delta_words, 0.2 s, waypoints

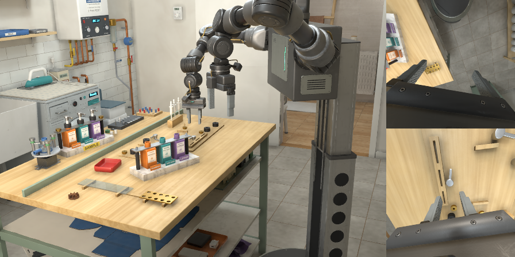R -13 607 2032, 0 100 0, -96 0 28, 42. L 81 373 1386, 0 100 0, 48 0 -88, 110. Base. Camera 709, -1 30 95, 100 3 0

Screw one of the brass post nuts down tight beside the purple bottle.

R right 21 down 23 away 52 ccw 5 L down 1 tipaway 0 B500500500
